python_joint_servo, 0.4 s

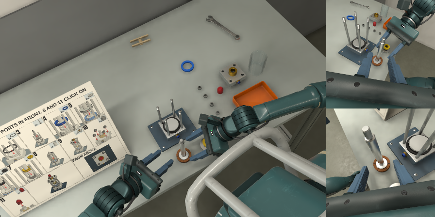R joints 69 51 -86 129 -117 43 12, 377 -25 60, 24 68 -69, 94 -33 0, 57. L joints 100 70 -113 139 -96 17 -2, 361 78 144, 31 -82 -47, -94 -35 0, 35. Torso joints 336. Base. Camera 43 138 1019, 46 -14 -88, -47 -88 -11
right.servo_j([1.201, 0.885, -1.503, 2.258, -2.035, 0.751, 0.204])
right.gripper.move(0.057)
left.servo_j([1.740, 1.230, -1.966, 2.424, -1.678, 0.297, -0.044])
left.gripper.move(0.035)
torso.move(0.336)
base.move(0.000, 0.000, 0.000)

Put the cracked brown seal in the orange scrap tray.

right.servo_j([1.176, 0.842, -1.509, 2.226, -2.078, 0.747, 0.222])
right.gripper.move(0.064)
left.servo_j([1.740, 1.230, -1.967, 2.422, -1.672, 0.296, -0.050])
